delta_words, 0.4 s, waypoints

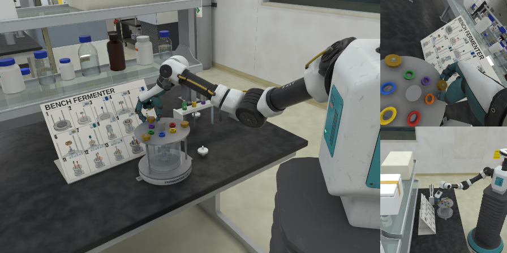R -166 525 1082, -1 100 1, -99 -1 11, 37, tips 14 21 124, 23 72 125, 7 73 125, -10 40 66, -21 39 60. Base. Camera 710, -2 46 89, 100 4 0

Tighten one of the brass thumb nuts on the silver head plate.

R left 1 up 1 away 1 ccw 31 open 1t500500499i500501501m500501500r500500500l499500499 B500500500
